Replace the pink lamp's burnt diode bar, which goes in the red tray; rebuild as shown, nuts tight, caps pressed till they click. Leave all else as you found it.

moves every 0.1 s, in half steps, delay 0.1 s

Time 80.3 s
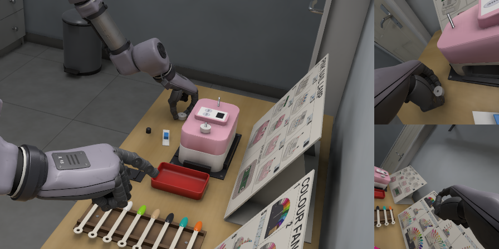C532 R484617383544588520579452537000t532578595i526610622m505541564r489537559l473536554e368570378 L513686560500600501411500454020t515472624i522435625m505437625r488458558l472460553e439578542

hold
Lt500496499i500502499
Lt500499500i500501500m500501500
Lt500501500i500499500m500499500
hold
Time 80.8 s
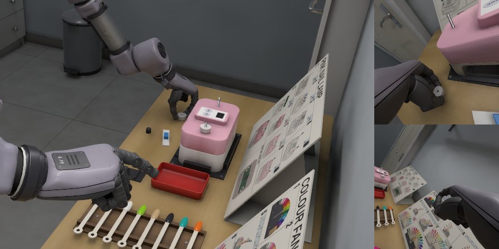C532 R484617383544588520579452537000t532578595i526610622m505541564r489537559l473536554e368570378 L513686560500600501411500454021t515472624i522435625m505436625r488458558l472460553e439578542

Lt500501500i500499500m500499500
Lt500501500i500499500m500498500
Lt500503500i500497500m500497500
Lt500504500i500497500m500496500
Lt500502500i500497500m500496500r500501503l500501503
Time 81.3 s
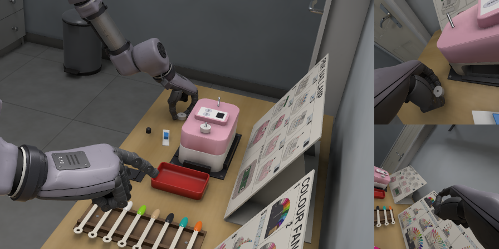C532 R484617383544588520579452537000t532578595i526610622m505541564r489537559l473536554e368570378 L512686560500600501411500454027t515475624i522432625m505433625r488458558l472460553e439578541

Lt500501500r500501505l500501504
L500498500r500501505l500502505
L502488501r500501504
L500474500r500501503l500501502
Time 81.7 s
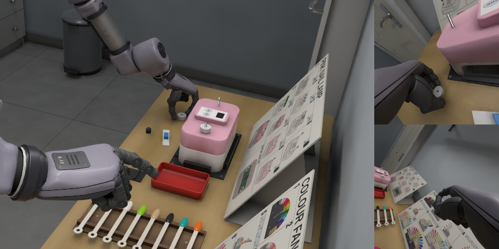C532 R485617383544588520579452537000t532578595i526610622m505541564r489537559l473536554e368570378 L513686560500600501411500454031t515477624i523430625m505430625r489459563l473462558e438577542

L500452497500504500500l500500501
L500432493500510500500l500500501
L503414485500522500500
L507406473500538500500
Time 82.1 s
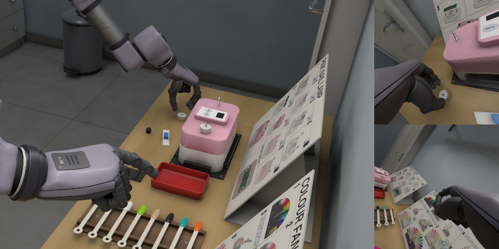C532 R484617383544588521579452537000t532578595i526610622m505541564r489537559l473536554e368569378 L513671558500600500408500462031t515477624i523430625m505430625r489460566l473463559e427572548

L509418460500556500500
L511438451500568500500
L513460448500572500500
L515478449500572500500
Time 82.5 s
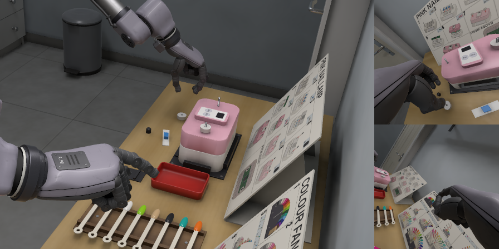C532 R484617383544588521579452537000t532578595i526610622m505541564r489537559l473536554e368570378 L514658550500600500400500501031t515477624i523430625m505430625r489460566l473463559e424564557

L513486451500570500500
L515486449499574502500
L514484446499578502500
L518482441499582502500
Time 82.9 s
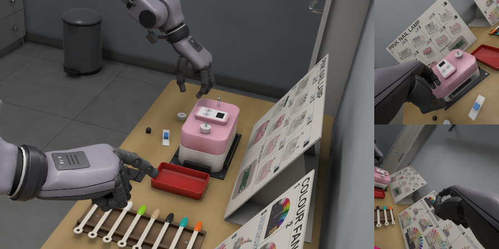C532 R485617383544588520579452537000t532578595i526610622m505541564r489537559l473536554e368570378 L517654537500600501419499558031t515477624i523430625m505430625r489460566l473463559e432562563

L517482431499594502500
L521480426499604502500
L521478426499606502500
L520480428498604503500
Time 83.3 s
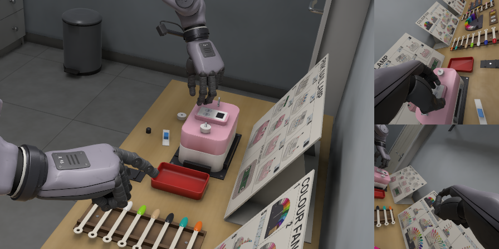C532 R484617383544588520579452537000t532578595i526610622m505541564r489537559l473536554e368570378 L520651523501600501470499595031t515477624i523430625m505430625r489460566l473463559e447568558

L518482434498594503500
L516490443500578503500
L512508459502558501500
L507522473500540503500
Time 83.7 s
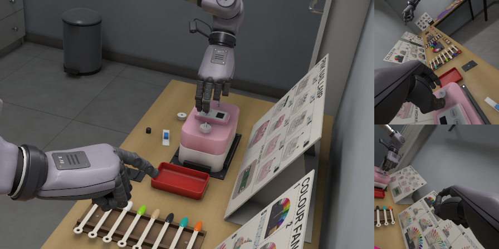C532 R485617383544588520579452537000t532578595i526610622m505541564r489537559l473536554e368570378 L524648510501600500534500594031t515477624i523430625m505430625r489460566l473463559e460578540

L505526489502520504500
L502522497
L500516500
L500510500
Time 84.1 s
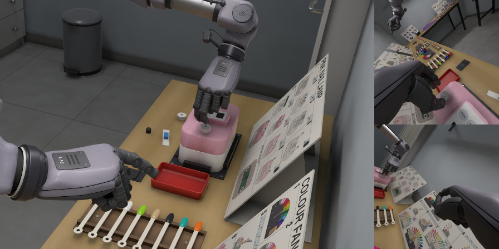C532 R484617383544588520579452537000t532578595i526610622m505541564r489537559l473536554e368570378 L524653507499600500547500588031t515477624i523430625m505430625r489460566l473463559e464580533

L500506500501500498500
L500502500
hold
hold
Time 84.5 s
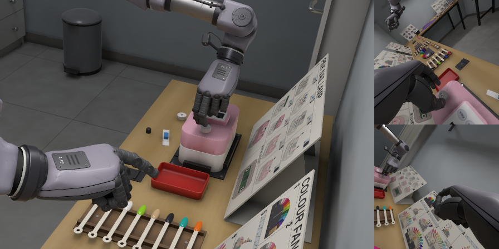C532 R484617383544588520579452537000t532578595i526610622m505541564r489537559l473536554e368570378 L524654507500600500547500588031t515477624i523430625m505430625r489460566l473463559e464580533

hold
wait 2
L502504501500510500500
L502510501500524500500
L501514498500548500500
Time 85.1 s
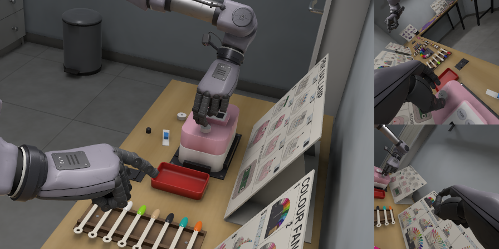C532 R484617383544588520579452537000t532578595i526610622m505541564r489537559l473536554e368570378 L524655508500600501551500586031t515477624i523430625m505430625r489460566l473463559e466580531

L500518500500570500500
L501518498500584500500
L501516498502586501500
L501512498502572501500
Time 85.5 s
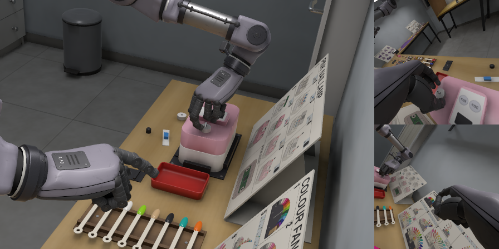C532 R485617383544588520579452537000t532578595i526610622m505541564r489537559l473536554e368570378 L525659507501600499588500548031t515477624i523430625m505430625r489460566l473463559e475581515

L501510498502552501500
L500510500502528501500
L498512499502510501500
hold
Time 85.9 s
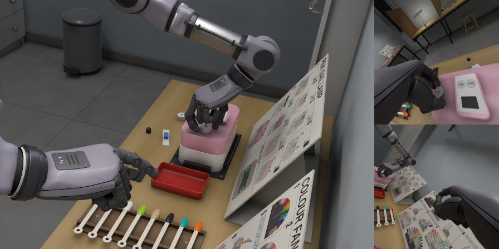C532 R484617383544588520579452537000t532578595i526610622m505541564r489537559l473536554e368570378 L525661507499600500599501517031t515477624i523430625m505430625r489460566l473463559e479580509

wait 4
L499502502
hold
hold
L499502502
hold
hold
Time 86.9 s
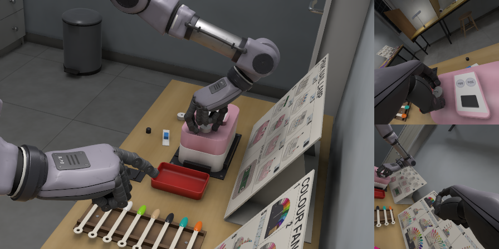C532 R485617383544588520579452537000t532578595i526610622m505541564r489537559l473536554e368570378 L525661507500600500599500517031t515476624i523430625m505430625r489460566l473463559e478580509

Lt501497500i500503500m500504500
Lt500495500i500504500m500505500
Li500504500m500505500
Lt500495500i500504500m500505500
Lt501495500i500504500m500504500
